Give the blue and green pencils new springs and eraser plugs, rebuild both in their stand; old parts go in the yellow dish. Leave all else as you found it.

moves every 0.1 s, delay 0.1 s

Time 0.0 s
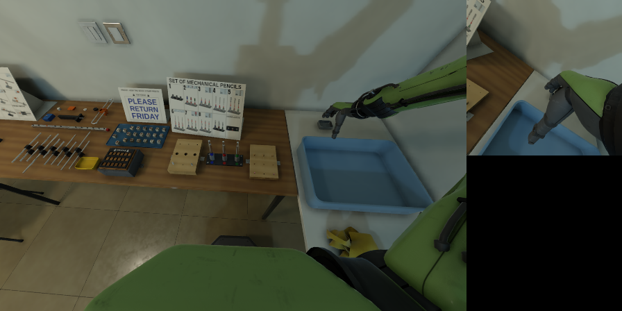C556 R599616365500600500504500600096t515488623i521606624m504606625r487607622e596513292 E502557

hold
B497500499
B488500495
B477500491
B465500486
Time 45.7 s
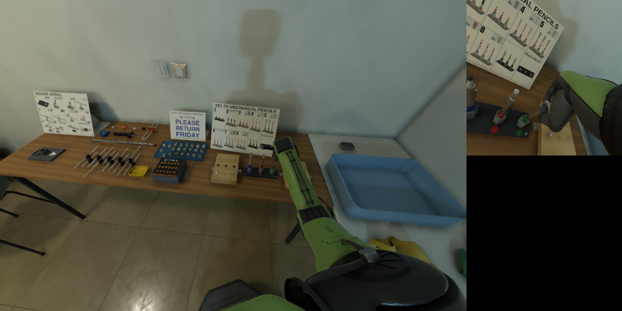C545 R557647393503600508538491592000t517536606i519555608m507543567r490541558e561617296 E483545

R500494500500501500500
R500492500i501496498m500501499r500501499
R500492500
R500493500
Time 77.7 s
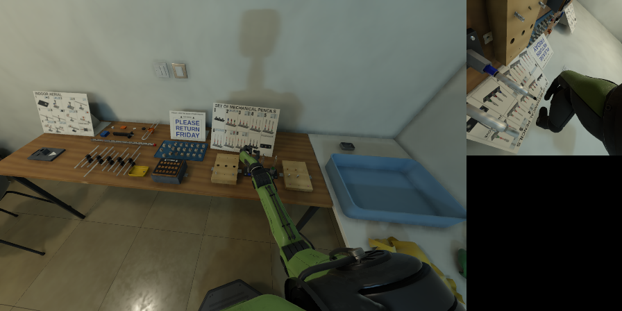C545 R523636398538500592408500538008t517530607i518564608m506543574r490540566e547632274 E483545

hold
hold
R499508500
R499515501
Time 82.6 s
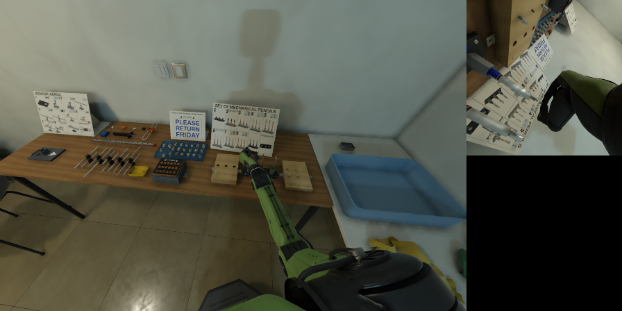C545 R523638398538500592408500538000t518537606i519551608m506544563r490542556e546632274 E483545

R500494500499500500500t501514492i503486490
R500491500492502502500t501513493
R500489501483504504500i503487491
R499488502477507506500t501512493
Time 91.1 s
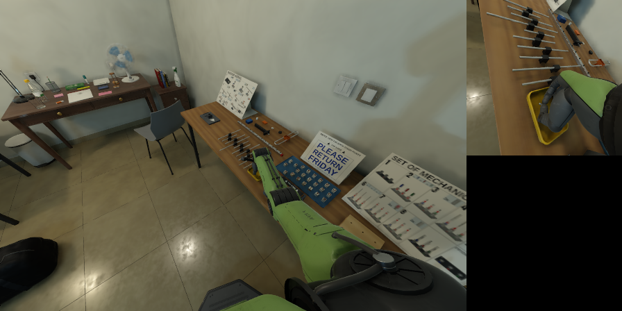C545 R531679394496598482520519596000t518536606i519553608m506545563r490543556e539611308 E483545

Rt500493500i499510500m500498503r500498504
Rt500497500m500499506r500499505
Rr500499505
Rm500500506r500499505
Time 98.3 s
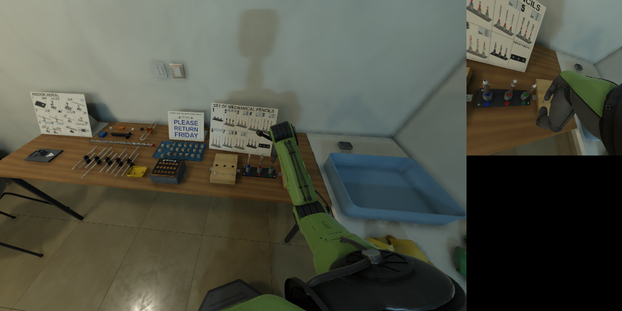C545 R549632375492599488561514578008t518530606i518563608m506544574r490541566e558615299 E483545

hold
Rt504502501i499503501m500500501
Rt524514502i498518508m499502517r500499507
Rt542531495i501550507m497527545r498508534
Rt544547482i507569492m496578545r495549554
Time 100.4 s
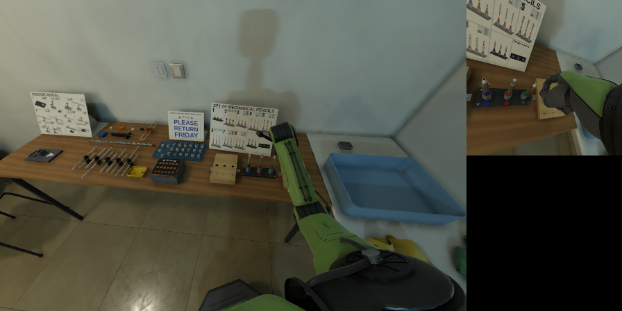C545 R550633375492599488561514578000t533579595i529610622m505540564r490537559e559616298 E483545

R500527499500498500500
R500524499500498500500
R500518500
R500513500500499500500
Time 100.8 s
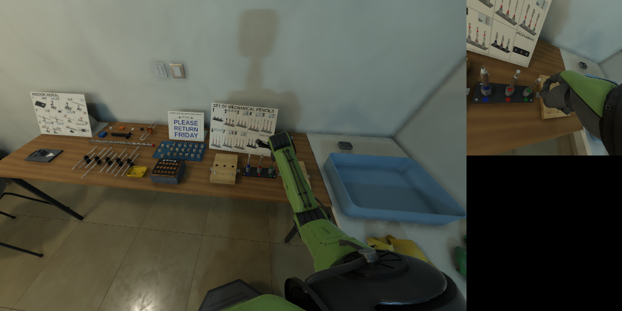C545 R550644375493599488559514580000t533579594i529610622m505540564r490537559e559619294 E483545

R500508500
hold
hold
hold
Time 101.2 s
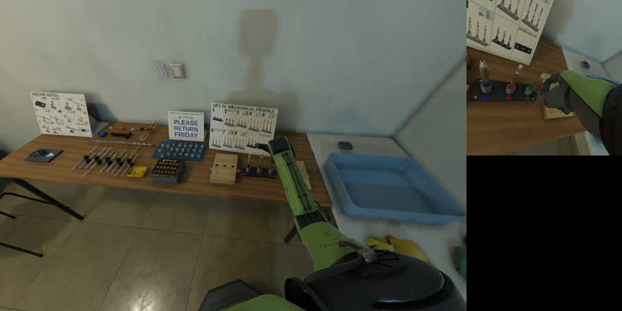C545 R550648375493599488558514580000t533579594i529610622m505540564r490537559e559620293 E483545

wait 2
R499500503500499500500
R498500506500498500500
R498500507500498500500
R499499506
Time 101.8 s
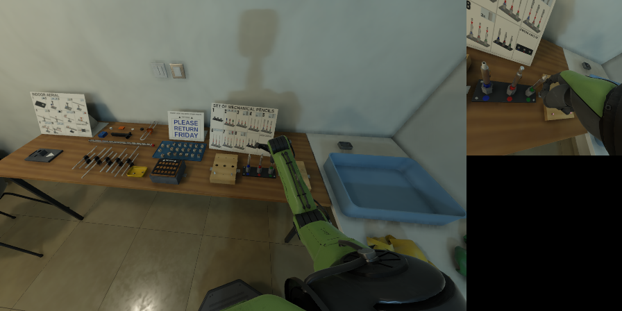C545 R550648376493599488557514581000t533579594i529610622m505540564r490537559e558619294 E483545

R500499505501499500500
R501500505
R501500505i502502499
R500500506i502502499
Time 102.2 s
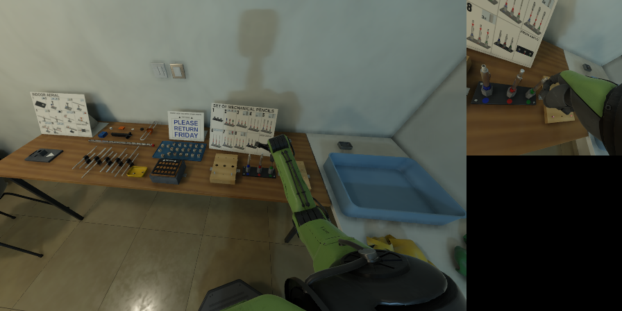C545 R550648378493599488556514582000t533579594i527606623m505540564r490537559e558619295 E483545

R499500506500499500500
R498500506
Ri504506498
R498500504500499500500i505507497
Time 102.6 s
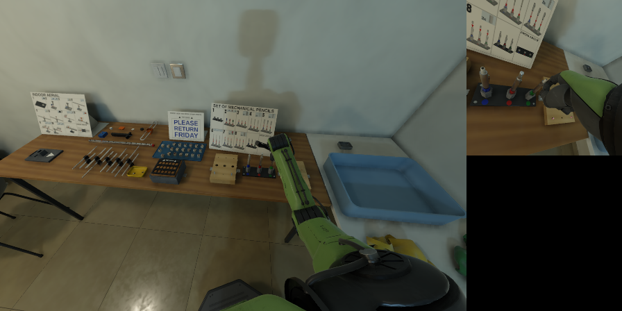C545 R550647380493599488556514582000t533579594i526603624m505540564r490537559e557618296 E483545

Ri505509497
Ri506510496
hold
Ri507512495
Ri507513495
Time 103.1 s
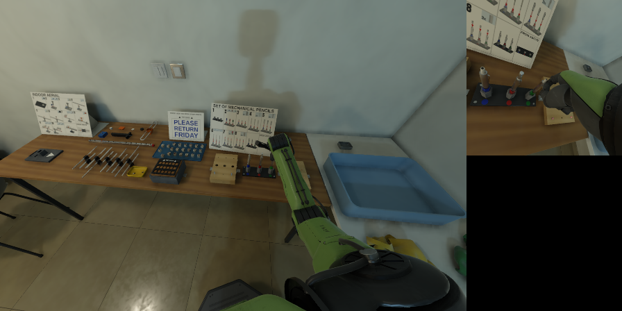C545 R550647380493599488556514582000t533579594i526603624m505540564r490537559e557618297 E483545

R497500505500498500500i508515494
Ri508516493
R496500506501498500500
Ri508512494
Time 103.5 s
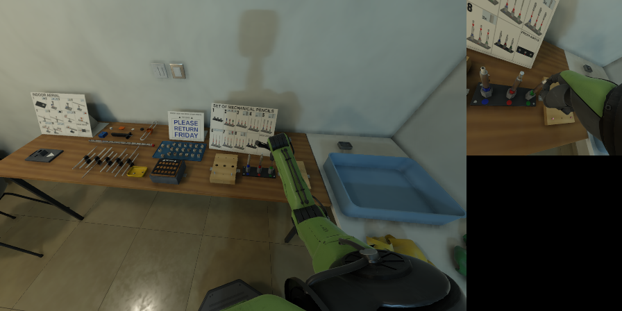C545 R550647380493599488555514582000t533579594i531615619m505540564r490537559e557618297 E483545

R498501501i499498501
Ri495493504
Ri494490505
hold
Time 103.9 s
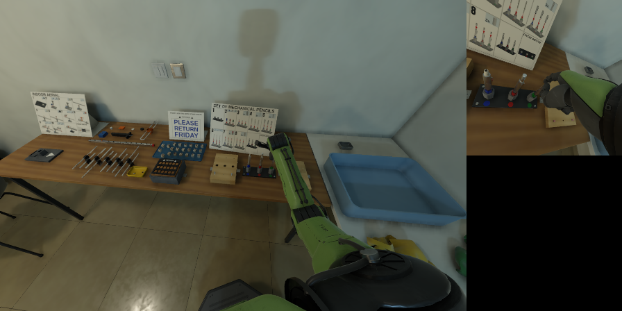C545 R549647381493599488554514583000t533579594i531615619m505540564r490537559e557618297 E483545

hold
Ri498495502
Ri498494502
R499500500500499500500i498493503
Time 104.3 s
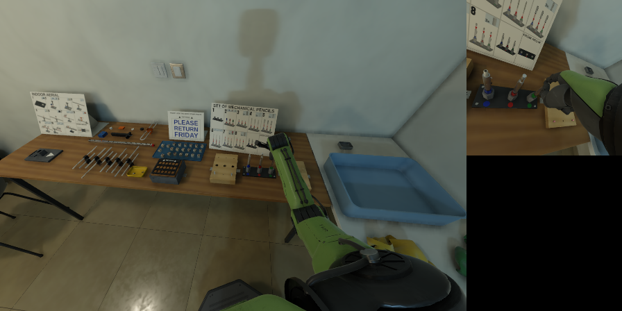C545 R549647381493599488554514583000t533579594i529614620m505540564r490537559e557618296 E483545

R497500501
R494500500499498500500i499493503
R492500498499497500500i499493503
R492500494500497500500i499492503
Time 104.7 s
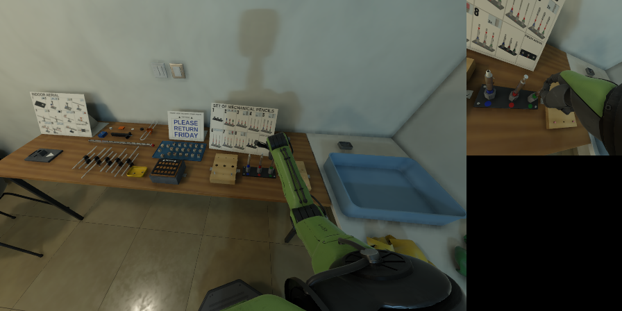C545 R548647381494599488552514584000t533579594i529612621m505540564r490537559e556618297 E483545

R494500490500498500500
R497500489500500500500i499495501
R501500490500502500500i499497501
R504500493500504500500i499498500
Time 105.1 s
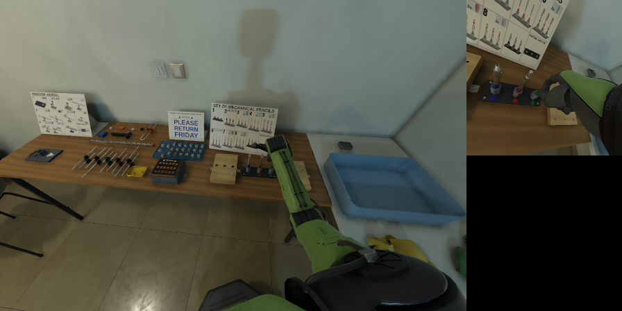C545 R546647378494599488550513585000t533579594i528605623m505540564r490537559e556619295 E483545

R506500496499505500500i499500500
R508500500499504500500i499501500
R508499504500504500500i501505498
R506499507i501504499
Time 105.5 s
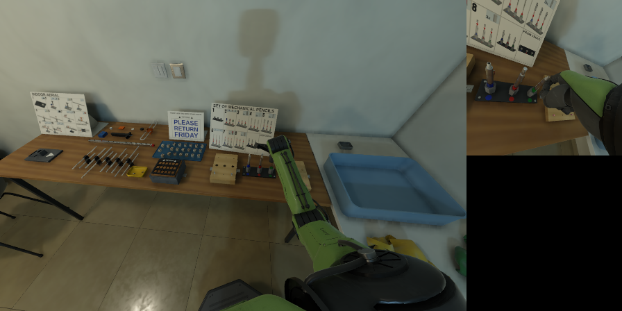C545 R549647376493599488555514582000t533579594i527603624m505540564r490537559e558620294 E483545

R504499510i501505498
R501500510500498500500i502505498
R497500509500497500500i502506498
R494500506500496500500i503505498
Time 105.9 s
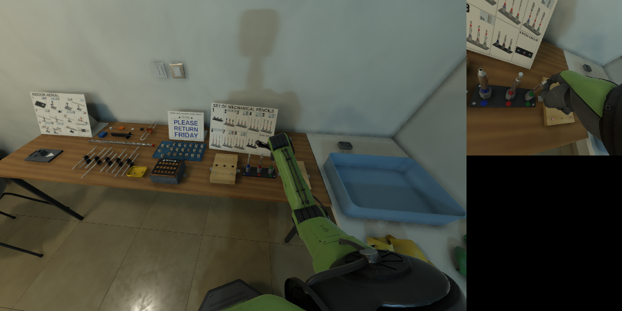C545 R550647380493599488556514582000t533579594i527609621m505540564r490537559e557618296 E483545

R492499503500495500500
R491499499501496500500
R492499495501497500500i501499501
R494500491500498500500
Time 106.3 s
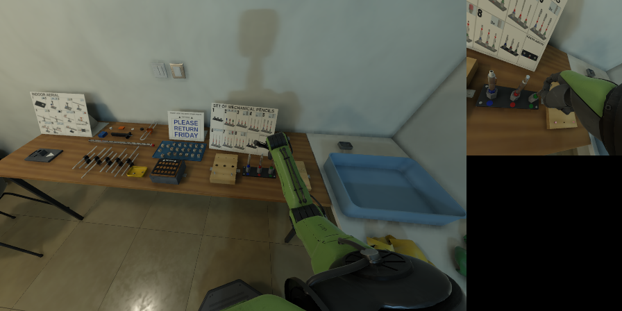C545 R547647381494599488551514585000t533579594i530614620m505540564r490537559e556618297 E483545

R496500490i499497501
R500501490499502500500i499496501
R503500491500503500500i498496501
R507500494500504500500
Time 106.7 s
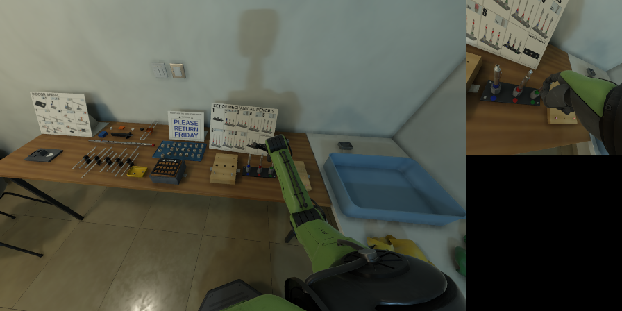C545 R547647377494599488551514585000t533579594i531610621m505540564r490537559e556619294 E483545

R509500498500505500500i497499501
R510500503500505500500i497500500
R508500507500503500500i498502500
R505500510i498504499
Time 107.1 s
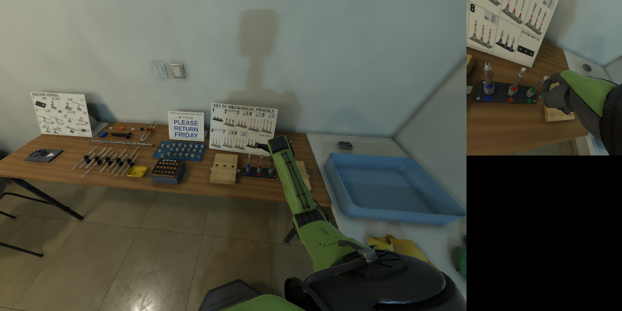C545 R550647377493599488556514582000t533579594i528606623m505540564r490537559e558619294 E483545

R502500511i500504499
R498499509500498500500i501503499
R495499507500496500500
R493499504500496500500i502502499
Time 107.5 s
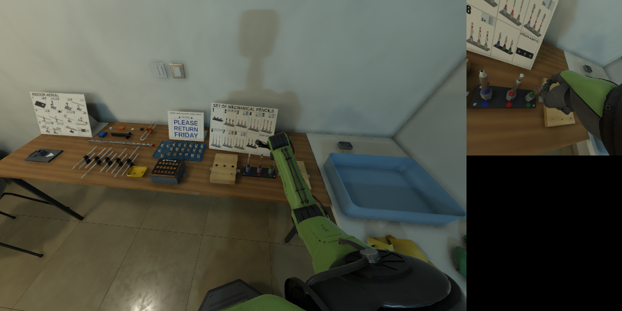C545 R550647380493599488555514582000t533579594i527611621m505540564r490537559e557618297 E483545

R492500500500496500500i502501499
R492500496500496500500i502500500
R493500492500497500500i502498501
R495500490i501496501
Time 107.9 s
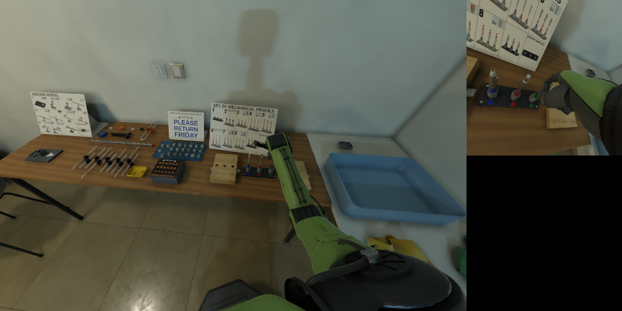C545 R547647380494599488550514585000t533579594i529614620m505540564r490537559e556618297 E483545

R498500489500501500500i500496501
R502500491500503500500i499496501
R506500494500504500500i498498501
R508500497500505500500i497498501
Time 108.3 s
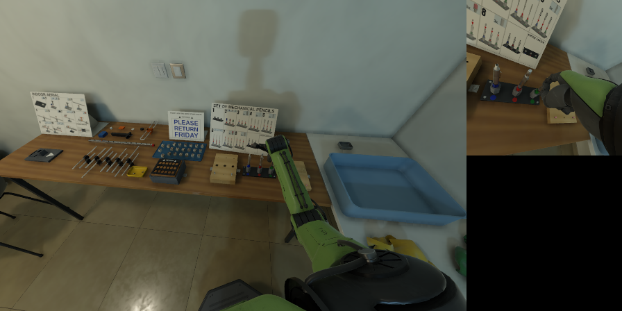C545 R547647377494599488552514584000t533579594i532609621m505540564r490537559e557620294 E483545

R510500501499505500500
R509500506499504500500i498501500
R506499509
R503500510500500500500i500504499
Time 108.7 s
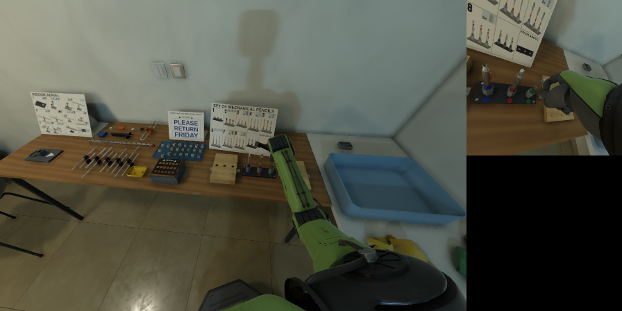C545 R550647377493599488557514581000t533579594i528606623m505540564r490537559e558619295 E483545

R501499510i501503499
R503498508
R505496506501502500500
R504496504
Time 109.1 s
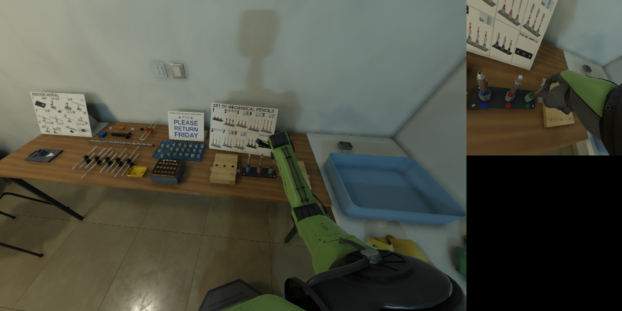C545 R551646381493599488557514581000t533579594i528610621m505540564r490537559e557617297 E483545

hold
R500500500
hold
hold
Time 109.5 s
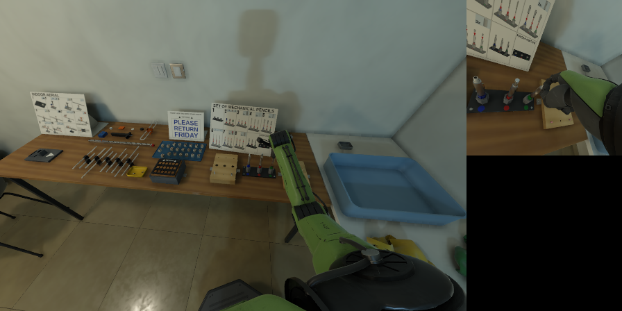C545 R552646382493599488558514580000t533579594i528610621m505540564r490537559e558616298 E483545

hold
R497502497500499500500
R494504495500497500500
R493503497500496500500
R493501501500496500500
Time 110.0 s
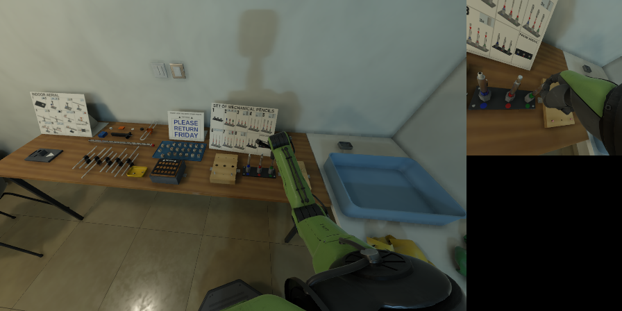C545 R550647381493599488556514582000t533579594i528610621m505540564r490537559e557617297 E483545

R493500502500496500500
R492500500500496500500
R493499497500497500500
R494500494
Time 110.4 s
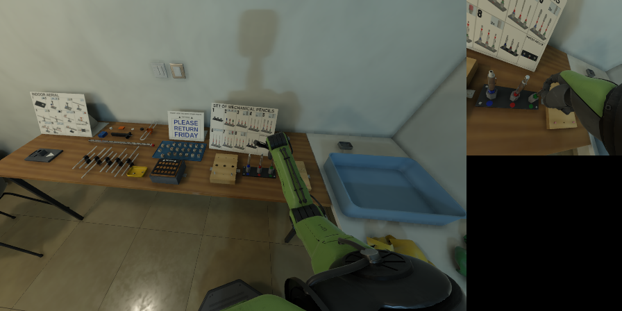C545 R548647381494599488551513585000t533579594i528610621m505540564r490537559e556618297 E483545

R496500492
R498500491
R501500491499501500500
R503500493499503500500
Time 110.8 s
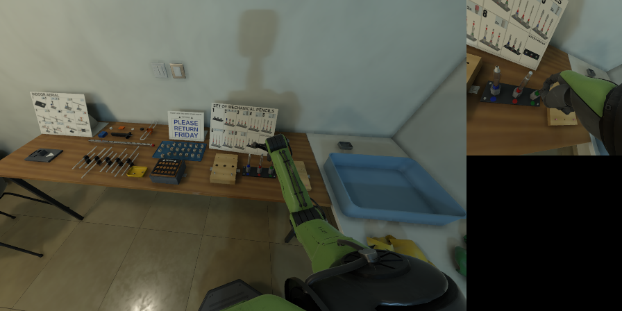C545 R546647378494599488550514585000t533579594i529611621m505540564r490537559e556619295 E483545

R505500496500504500500
R506500498500504500500
R507500501500503500500
R507500503500503500500
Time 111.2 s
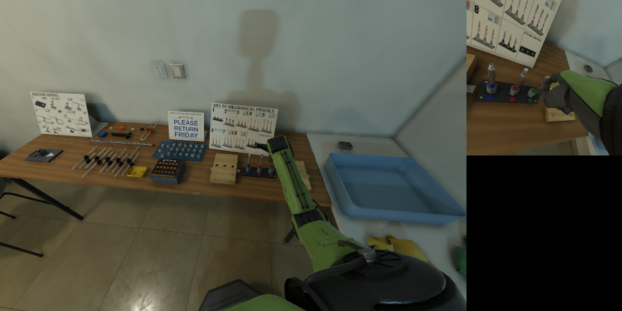C545 R548647376493599488555514583000t533579594i529610622m505540564r490537559e557620294 E483545

R506500506
R505500509500501500500
R503500510500500500500
R501500510500499500500i500506498
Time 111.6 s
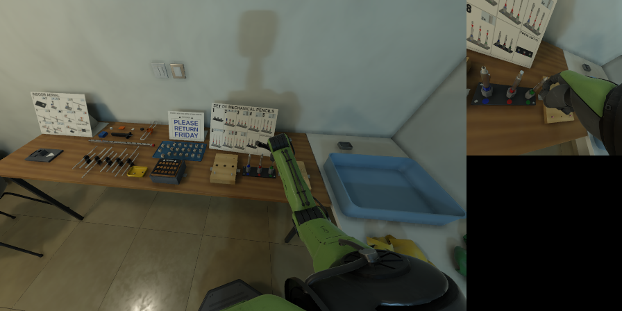C545 R550647379493599488557514581000t533579594i528605623m505540564r490537559e558618296 E483545

R503499509500500500500i500503499
R505496506500502500500i500501500
R504495503
R502498501
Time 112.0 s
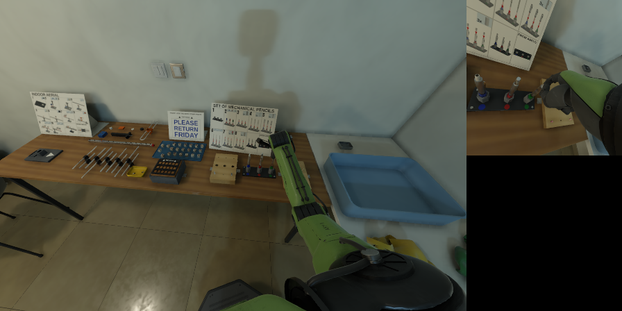C545 R552646382493599488557514581000t533579594i528611621m505540564r490537559e557616298 E483545

Ri500499500
hold
hold
hold
R499492500500501500500
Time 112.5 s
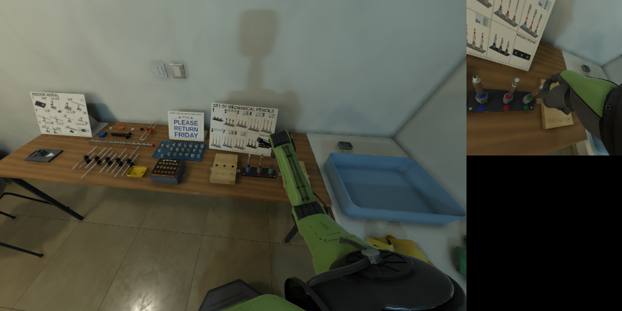C545 R552646382493599488558514581000t533579594i528610621m505540564r490537559e558616298 E483545

R498483500
R495472500500500500500
R490468498500497500500
R480477495500491500500
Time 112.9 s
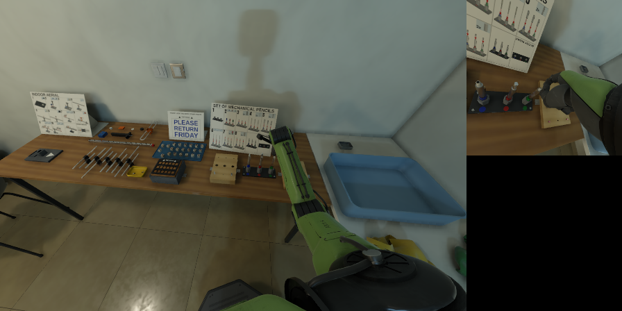C545 R551639382493599488558514580000t533579594i528610621m505540564r490537559e557615300 E483545

R470491493500486500500
R465499493500483500500
R464500493500482500500
R464500494500482500500
